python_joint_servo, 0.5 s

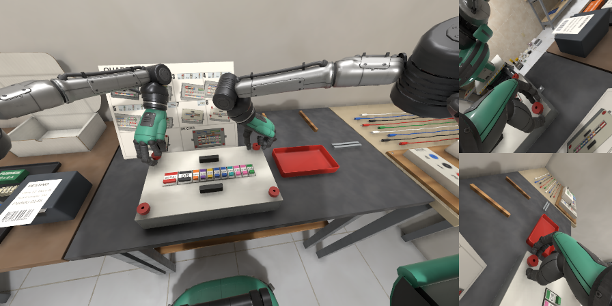R joints 117 28 -115 97 87 -106 152, 496 -166 79, 0 0 -100, 5 -100 0, 33, tips 15 23 125, 24 71 125, 6 71 125, -10 40 64, -22 39 57. L joints 105 21 -105 64 117 -116 -154, 498 154 77, -1 0 -100, 95 -30 -1, 34, tips 15 -22 125, 24 -71 125, 7 -71 125, -10 -41 63, -21 -38 58. Torso joints 232. Base. Head -9 38. Camera 145 -13 424, 68 -12 -72, -15 -99 2
right.servo_j([2.034, 0.480, -2.003, 1.697, 1.522, -1.842, 2.645])
right.gripper.move(0.033)
right.move_thumb(0.015, 0.023, 0.125)
right.move_index(0.024, 0.071, 0.125)
right.move_middle(0.006, 0.071, 0.125)
right.move_ring(-0.010, 0.040, 0.064)
right.move_little(-0.022, 0.039, 0.057)
left.servo_j([1.825, 0.373, -1.831, 1.120, 2.044, -2.020, -2.684])
left.gripper.move(0.034)
left.move_thumb(0.015, -0.022, 0.125)
left.move_index(0.024, -0.071, 0.125)
left.move_middle(0.007, -0.071, 0.125)
left.move_ring(-0.010, -0.041, 0.063)
left.move_little(-0.021, -0.038, 0.058)
torso.move(0.232)
base.move(0.000, 0.000, 0.000)
head.move(-0.155, 0.665)

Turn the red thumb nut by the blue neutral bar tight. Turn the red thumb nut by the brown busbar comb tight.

right.servo_j([2.099, 0.582, -2.048, 1.899, 1.328, -1.684, 2.353])
right.gripper.move(0.037)
right.move_thumb(0.015, 0.021, 0.125)
right.move_index(0.024, 0.072, 0.125)
right.move_middle(0.006, 0.073, 0.125)
right.move_ring(-0.010, 0.040, 0.066)
right.move_little(-0.022, 0.039, 0.059)
left.servo_j([1.812, 0.452, -1.813, 1.108, 2.204, -1.901, -2.329])
left.gripper.move(0.037)
left.move_index(0.024, -0.073, 0.125)
left.move_middle(0.007, -0.072, 0.125)
left.move_ring(-0.010, -0.040, 0.066)
left.move_little(-0.021, -0.039, 0.058)
torso.move(0.234)
head.move(-0.154, 0.664)
